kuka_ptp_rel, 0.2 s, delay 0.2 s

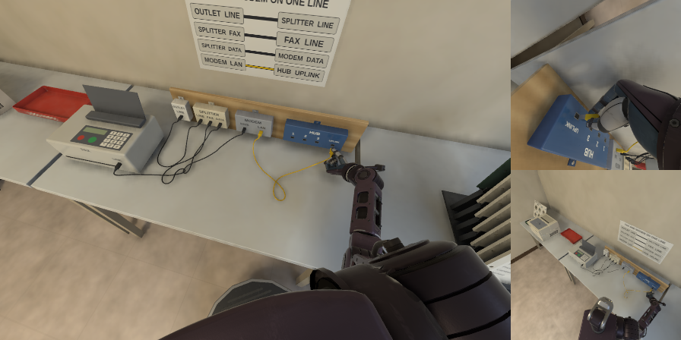R joints 4 17 37 77 56 -50 135, 492 -458 56, 99 -11 7, 9 16 -98, 1, tips 9 26 105, 14 43 105, 6 37 56, -8 35 50, -18 34 46. Torso joints 685. Base. Head -19 55. Camera 118 -26 655, 54 -18 -82, -32 -95 0

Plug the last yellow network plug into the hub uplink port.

PTP_REL {A1 -3.52, A2 0.69, A3 -0.69, A4 9.95, A5 -6.19, A6 -3.80, A7 4.46}
GRIP(0.0)
